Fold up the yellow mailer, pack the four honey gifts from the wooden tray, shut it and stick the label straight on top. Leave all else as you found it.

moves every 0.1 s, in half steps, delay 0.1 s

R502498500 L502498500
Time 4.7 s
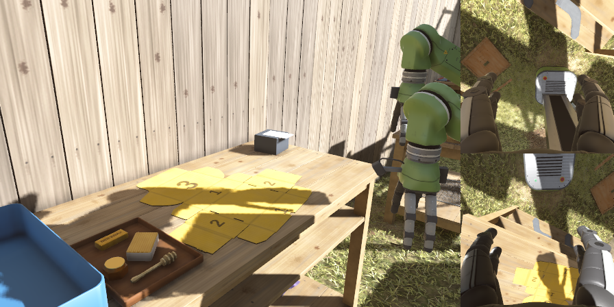C519 R622568493500600500474500404126t518426647i518574647m482574647r482426647e694534493 L592596414500600500526500597126t518574647i518426647m482426647r482574647e666550399

B503502498
B510505494
B520511488
B530516482
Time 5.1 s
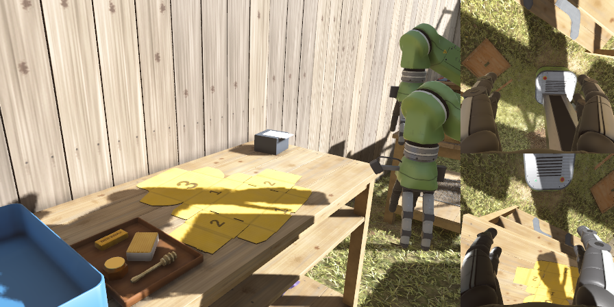C519 R620568494499600500472500404126t518426647i518574647m482574647r482426647e691533492 L589595415499600500528500596126t518574647i518426647m482426647r482574647e661550399

B539521476
B547525471
B553528468
B557531465
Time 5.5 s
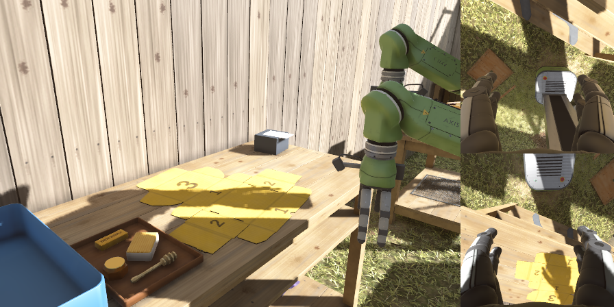C519 R603568495500600500465500406126t518426647i518574647m482574647r482426647e674534489 L565596420500600500535500594126t518574647i518426647m482426647r482574647e637550398

B560532463
B561532462
B560531463
B556529466
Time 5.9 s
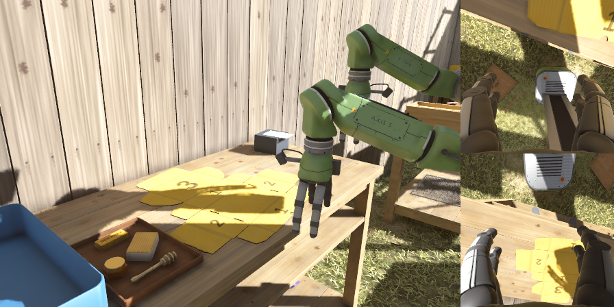C519 R581568500500600500455500411126t518426647i518574647m482574647r482426647e652533486 L536596429500600500545500589126t518574647i518426647m482426647r482574647e605550399

B551527469
B545524472
B538520476
B529516482
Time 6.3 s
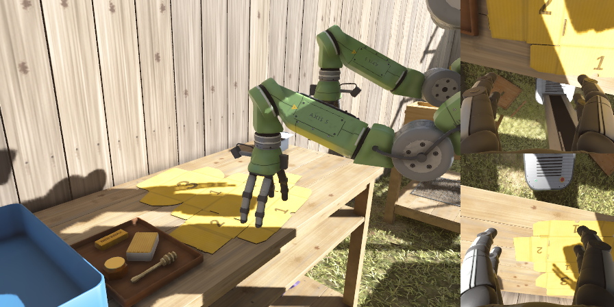C519 R565568506500600500447500415126t518426647i518574647m482574647r482426647e635533485 L513596439500600500552500585126t518574647i518426647m482426647r482574647e581550403

B519511488
B509505494
hold
hold
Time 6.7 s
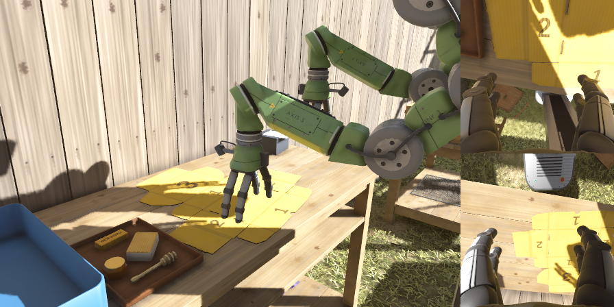C519 R561568507500600500445500416126t518426647i518574647m482574647r482426647e630533485 L508596441500600500554500584126t518574647i518426647m482426647r482574647e574550404

hold
hold
hold
L496502500
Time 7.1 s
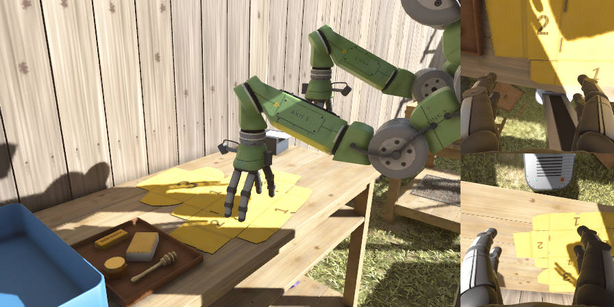C519 R562568508500600500446500416126t518426647i518574647m482574647r482426647e630533486 L509596442500600500554500584126t518574647i518426647m482426647r482574647e574550405

hold
R504500498
hold
hold
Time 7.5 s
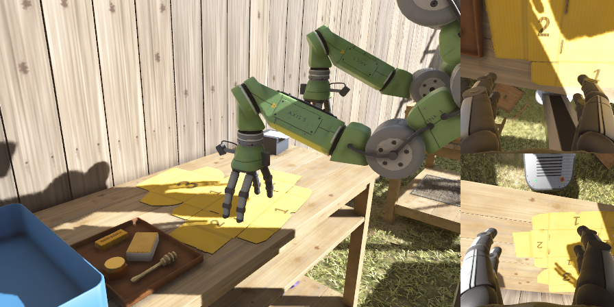C519 R561568507500600500446500416126t518426647i518574647m482574647r482426647e630534485 L508596442500600500554500584126t518574647i518426647m482426647r482574647e574550405

hold
hold
hold
hold
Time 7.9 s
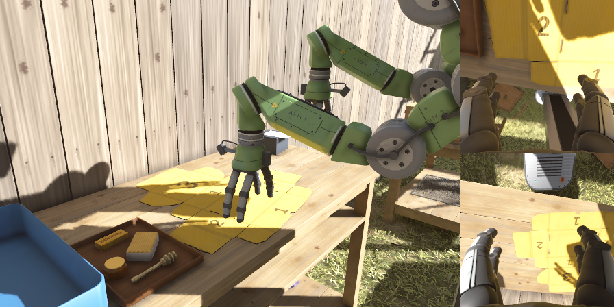C519 R561568507500600500446500416126t518426647i518574647m482574647r482426647e630534486 L508596442500600500554500584126t518574647i518426647m482426647r482574647e574550405

hold
hold
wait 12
R494500504t500504500i500496500m500496500r500504500 L494494504500524500500t500495500i500505500m500505500r500495500
R486502510t500510500i500490500m500490500r500510500 L486488510500550502500t500490500i500510500m500510500r500490500
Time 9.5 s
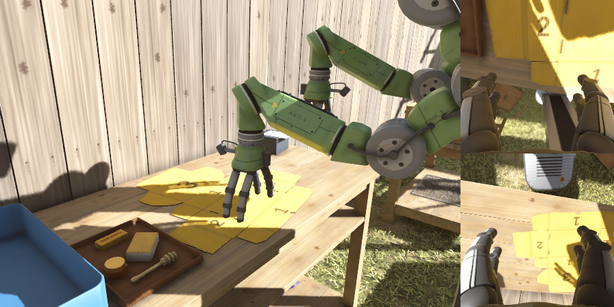C519 R561568508500600500446500416126t518426647i518574647m482574647r482426647e629534486 L508596442500600500555500583126t518574647i518426647m482426647r482574647e573550405

R480504514t500512500i500489500m500489500r500511500 L482484512500562502500t500488500i500512500m500512500r500488500
R478504516498500502500t500510500i500489500m500489500r500511500 L482484512500562502500t500490500i500511500m500511500r500489500
R478502518t500507500i500489500m500489500r500511500 L484486512500562502500t500493500i500511500m500511500r500489500
R476504518t500505500i500489500m500489500r500511500 L484484512500562502500t500495500i500511500m500511500r500489500
